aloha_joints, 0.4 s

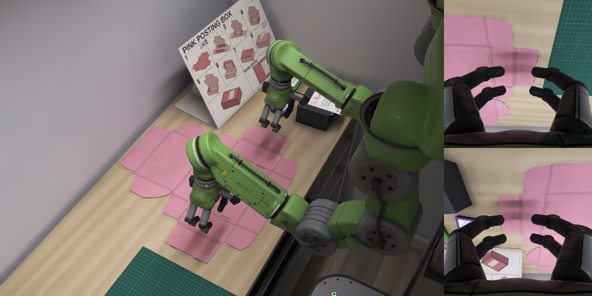R joints 0 -21 63 67 53 -139 -37, 465 -196 127, 0 -1 -100, 0 100 -1, 40, tips 18 -28 131, 18 28 131, -18 28 131, -18 -28 131. L joints 0 -14 50 78 61 -149 -29, 466 204 126, 0 0 -100, 0 100 0, 39, tips 18 27 131, 18 -28 130, -18 -28 130, -18 28 130. Torso joints 785. Base. Camera 25 893 1287, 34 -58 -74, -87 -50 0
[0.002, -0.244, 0.867, 1.354, 1.064, -2.604, -0.503, 0.31, 0.018, 0.027, 0.131, 0.018, -0.028, 0.130, -0.018, -0.028, 0.130, -0.018, 0.028, 0.130, 0.008, -0.371, 1.107, 1.165, 0.930, -2.432, -0.645, 0.31, 0.018, -0.028, 0.131, 0.018, 0.028, 0.131, -0.018, 0.028, 0.131, -0.018, -0.028, 0.131, 0.785, 0.000, 0.000, 0.000]

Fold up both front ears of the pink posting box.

[0.009, -0.238, 0.860, 1.352, 1.063, -2.600, -0.513, 0.31, 0.018, 0.028, 0.131, 0.018, -0.029, 0.131, -0.018, -0.029, 0.131, -0.018, 0.028, 0.131, 0.001, -0.366, 1.107, 1.160, 0.928, -2.432, -0.639, 0.32, 0.018, -0.028, 0.131, 0.018, 0.028, 0.131, -0.018, 0.028, 0.131, -0.018, -0.028, 0.131, 0.785, 0.001, 0.003, 0.000]
